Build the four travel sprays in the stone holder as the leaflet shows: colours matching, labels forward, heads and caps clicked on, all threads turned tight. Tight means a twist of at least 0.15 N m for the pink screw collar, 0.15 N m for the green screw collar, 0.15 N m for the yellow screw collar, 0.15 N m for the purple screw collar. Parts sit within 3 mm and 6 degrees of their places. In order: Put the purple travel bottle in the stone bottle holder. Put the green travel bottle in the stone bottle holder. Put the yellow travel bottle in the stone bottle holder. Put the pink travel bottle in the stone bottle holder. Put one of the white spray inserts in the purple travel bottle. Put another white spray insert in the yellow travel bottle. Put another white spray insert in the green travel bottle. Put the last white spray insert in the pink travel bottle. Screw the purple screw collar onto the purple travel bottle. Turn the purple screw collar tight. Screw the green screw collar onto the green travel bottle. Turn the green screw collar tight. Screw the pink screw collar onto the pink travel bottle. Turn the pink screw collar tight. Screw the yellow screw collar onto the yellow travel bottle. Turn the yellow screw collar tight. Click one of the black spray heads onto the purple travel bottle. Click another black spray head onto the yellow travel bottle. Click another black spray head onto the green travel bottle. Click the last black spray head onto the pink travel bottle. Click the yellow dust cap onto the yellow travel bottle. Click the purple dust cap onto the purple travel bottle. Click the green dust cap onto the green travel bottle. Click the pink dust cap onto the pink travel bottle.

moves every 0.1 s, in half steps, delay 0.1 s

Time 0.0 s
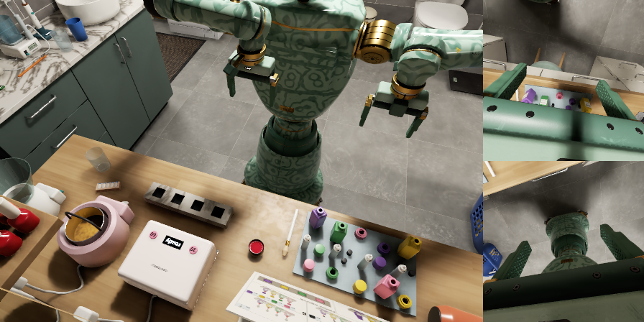C552 R506632405500600501408500540110e446578446 L595643384500600501592501461110e663597406

hold
B501499499
B504498498
R498500501 B508496495
B511494493
L498498501 B515492491
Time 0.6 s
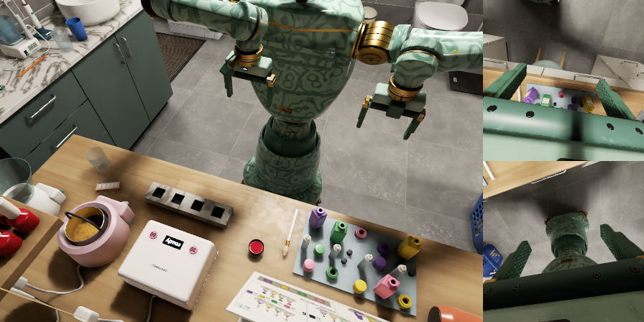C552 R503632404500600500409500541110e444578446 L592643382499600501592501460110e661597404

B518490488
B521488486
B523487485
B525486485
L500500500 B526485484
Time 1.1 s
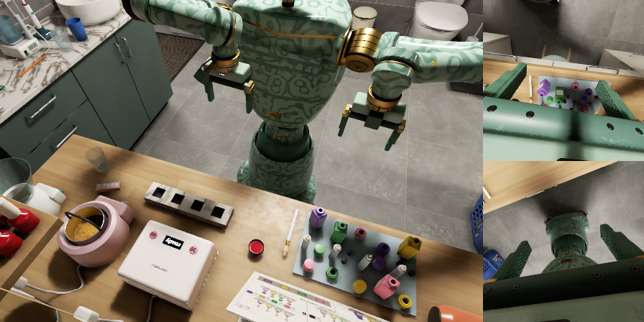C552 R488632399500600501411500545110e433578444 L577642373500600501590501456110e648597392

B526485484
B526486484
B526486484
B524486484
B522488486
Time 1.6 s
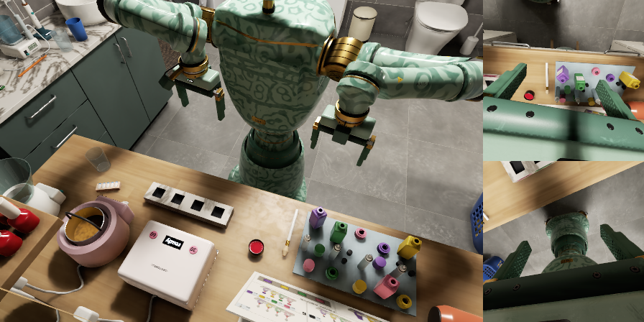C552 R468632393500600501414500551110e414578442 L554643361500600501586501450110e625597375

B520489488
B517491489
B513493491
B509495494
B506496497
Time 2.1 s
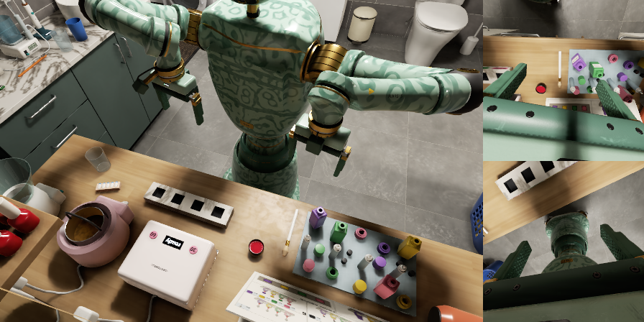C552 R457632391500600501416500554110e406578441 L542643356500600501585501447110e614597367

hold
hold
hold
hold
hold
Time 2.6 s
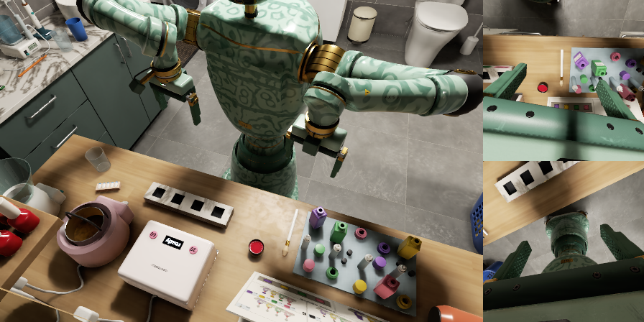C552 R456632390500600501416500554110e404578441 L541643355500600501584501447110e612597366

R492500513 L507514491500512500500
R484500531 L520534478500528500500e513542500
R469498556 L532558461500550500500e520564503
R453498577 L542578446499564498460
R444500593 L540588451497560499460
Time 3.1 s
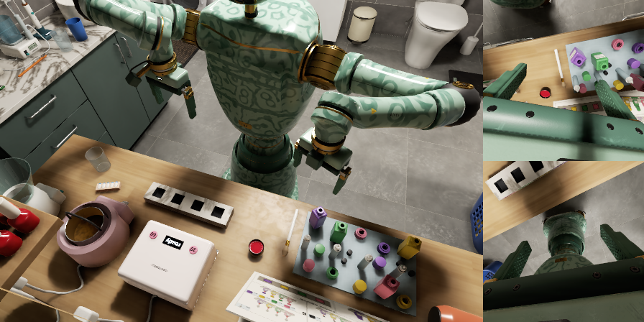C552 R449632401500600500416500554110e396579452 L547655347500600502562501421106e616609367

R443500600 L530584466497544499460
R441500602 L518564481497524499471
R441500600 L506542494498510501500
R441500600 L500520500
R443500600 L500506500
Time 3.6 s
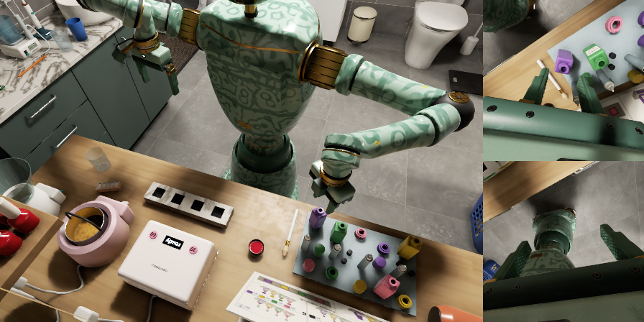C552 R433632428500600499416501554110e385586482 L551670342500600501543501410045e618615369

R446500596 L500500500
R451500588
R462500565
R476500540
R490500519
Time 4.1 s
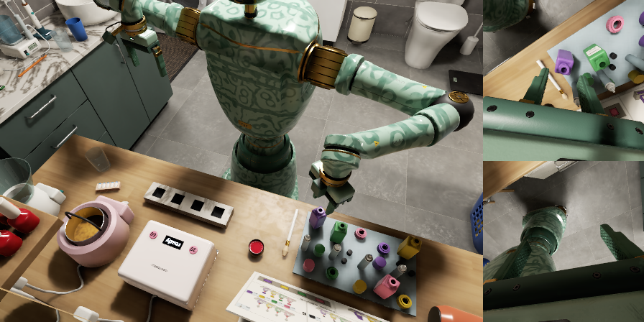C552 R422632447500600500416500554110e384597506 L551670342500600500543500410045e618615369

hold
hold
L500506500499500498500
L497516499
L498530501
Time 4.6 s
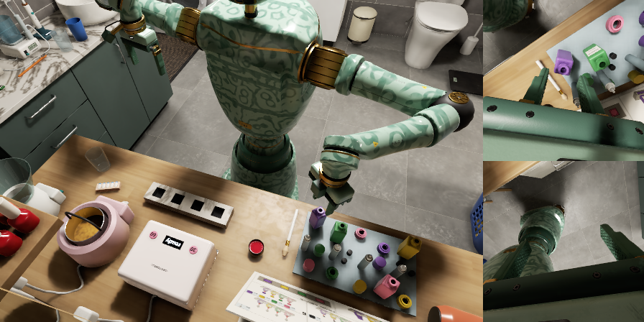C552 R422632448500600501416500554110e384597506 L551671342501600500543500410045e618614369

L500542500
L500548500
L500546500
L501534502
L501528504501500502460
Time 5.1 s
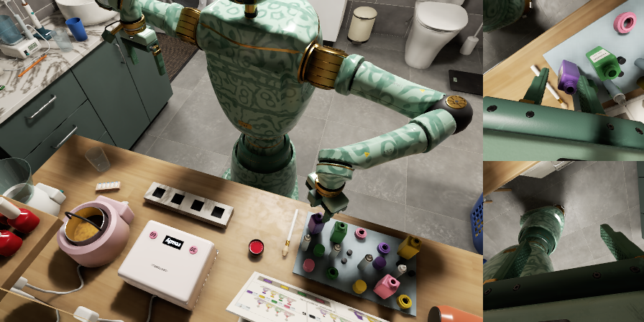C552 R422632448500600500416500554110e384597506 L551681342501600498544498410046e617615368

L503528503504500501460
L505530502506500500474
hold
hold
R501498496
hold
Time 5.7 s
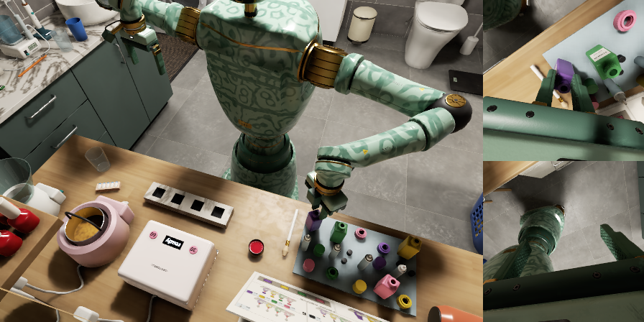C552 R421632449500600500416500554110e384597506 L550681342501600497543497410025e617615368

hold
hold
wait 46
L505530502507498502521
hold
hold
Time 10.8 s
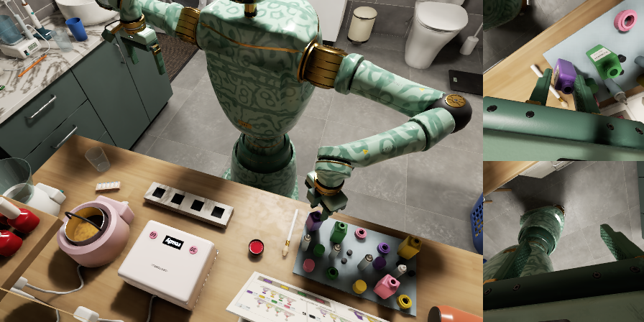C552 R421632449500600500416500554110e384597507 L550681341500600496543497410046e617616368

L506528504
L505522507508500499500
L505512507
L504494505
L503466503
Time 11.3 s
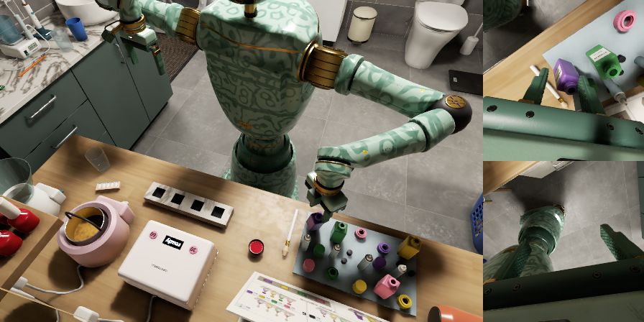C552 R421632448500600501416500554110e384597507 L551681342501600497543497410046e617616368

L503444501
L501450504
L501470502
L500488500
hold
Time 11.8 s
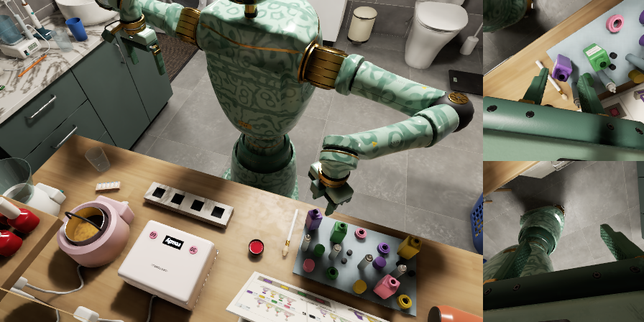C552 R421632448500600501416500554110e384597507 L551670342501600499543499410046e618615369

hold
L493506498500512500500
L487512494500524500500
L487516492500526500500
L490516495500520500500
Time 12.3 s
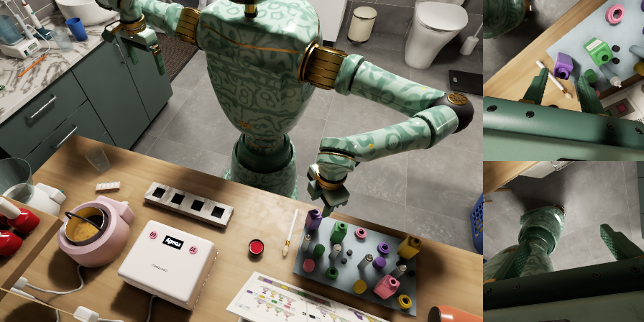C552 R421632448500600501416500554110e384597507 L549673341501600500531499405046e616614367

L493514498500514500500
L496514499500508500500
L498516501
L500520500
L500530500
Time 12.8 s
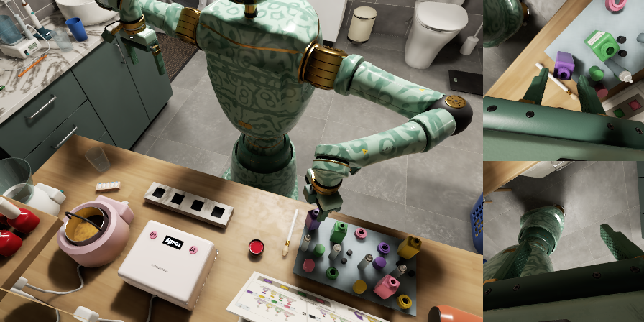C552 R421632448500600501416500554110e384597507 L548676341501600500524499403046e615613366

L502538499
L501534502
L501522502
L500510500
hold
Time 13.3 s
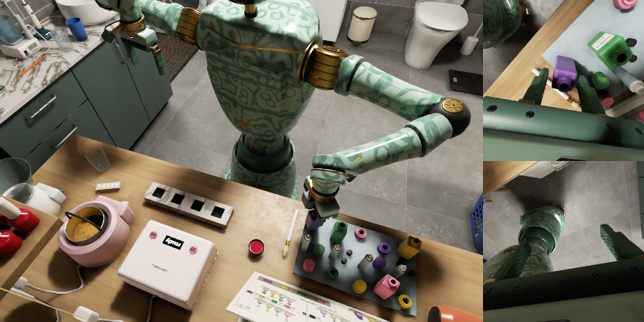C552 R421632448500600501416500554110e384597507 L548684340501600500524499403046e614615365

hold
L501500502501500502460
L501500502501500502460
L500500500500500500468
L500500500
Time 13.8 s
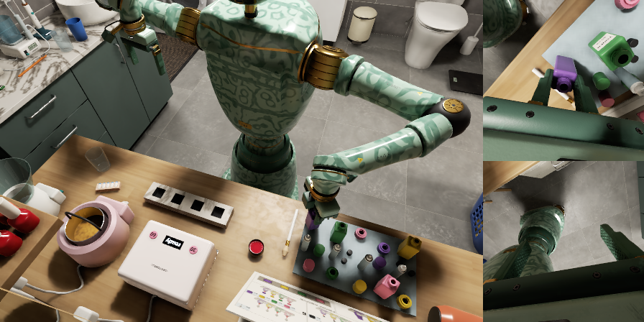C552 R421632448500600501416500554110e384597507 L548684341500600500524500403032e614615365

hold
hold
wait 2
L500480500
L498456501
L487426505500502500500
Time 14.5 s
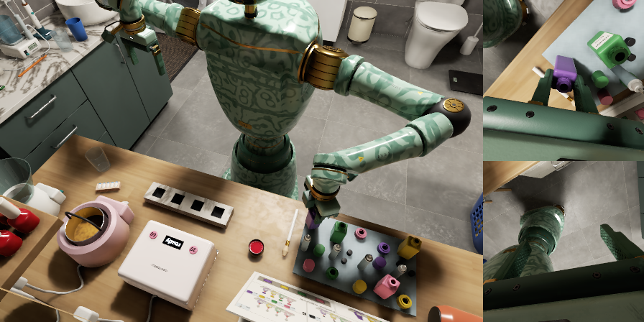C552 R421632448500600501416500554110e384597507 L548680340500600500524500403032e615614366

L471406508
L443406512500504500500
L415420518502508499500
L390450525502512499500
L374478529500514500500
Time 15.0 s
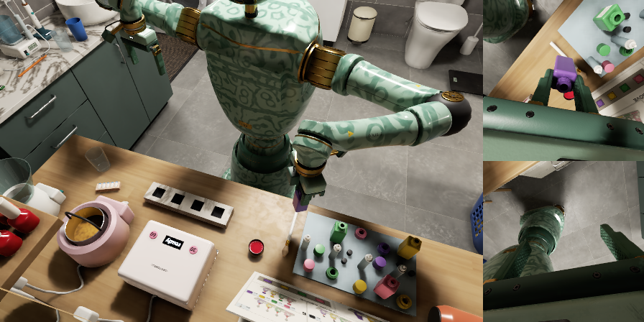C552 R421632448500600501416499554110e384597506 L530659344501600500518500402032e601602356

L369494531501516502500
L367500531501518502500
L367500531499522503500
L369500531499524504500
L369500531501526504500
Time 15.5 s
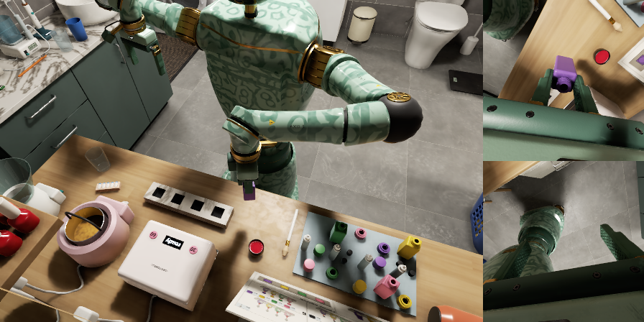C552 R421632448500600501416499554110e384597506 L495658353501600500500500400032e566594345

L369500531501528502500
L369500531499526503500
L369500531499524503500
L369500531499522503500
L368502529499520503500
